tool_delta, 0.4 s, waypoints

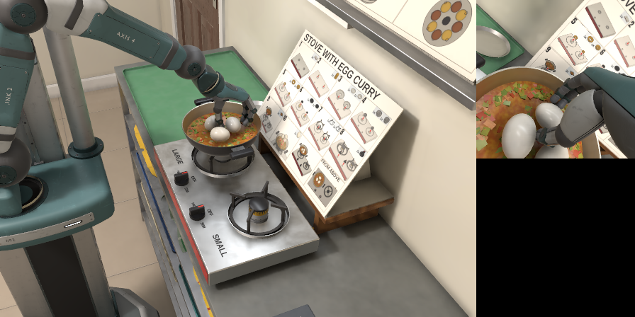R -11 711 1024, 0 100 2, 92 0 40, 47, tips 15 16 125, 21 78 125, 4 78 125. Base. Camera 887, 0 63 77, 100 0 0

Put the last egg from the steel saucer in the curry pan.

R500500478500500500499t500500500i500500500m500500500
